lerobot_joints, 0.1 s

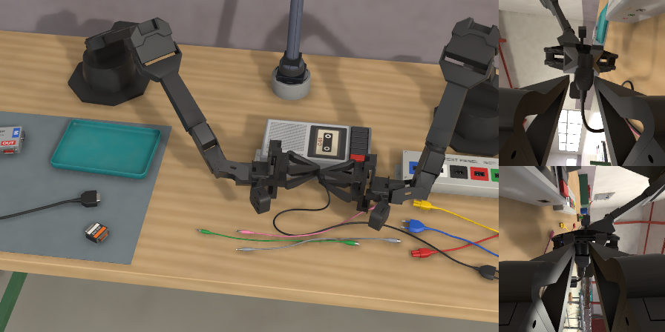R joints 46 53 66 105 59 -32, 390 114 98, -21 97 -6, 0 6 100, 14. L joints 21 32 118 112 80 -60, 407 139 98, 6 -100 3, -4 -3 -100, 29. Camera 1670 236 1368, -70 -14 -70, -20 98 0
{"right_j1.pos": 45.9, "right_j2.pos": 53.4, "right_j3.pos": 66.4, "right_j4.pos": 104.8, "right_j5.pos": 59.5, "right_j6.pos": -31.9, "right_grip.pos": 22, "left_j1.pos": 20.9, "left_j2.pos": 31.7, "left_j3.pos": 118.3, "left_j4.pos": 112.3, "left_j5.pos": 79.5, "left_j6.pos": -59.8, "left_grip.pos": 44}

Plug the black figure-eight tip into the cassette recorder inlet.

{"right_j1.pos": 45.9, "right_j2.pos": 53.4, "right_j3.pos": 66.3, "right_j4.pos": 105.0, "right_j5.pos": 59.5, "right_j6.pos": -31.9, "right_grip.pos": 15, "left_j1.pos": 20.9, "left_j2.pos": 31.8, "left_j3.pos": 118.3, "left_j4.pos": 112.3, "left_j5.pos": 79.5, "left_j6.pos": -59.8, "left_grip.pos": 22}
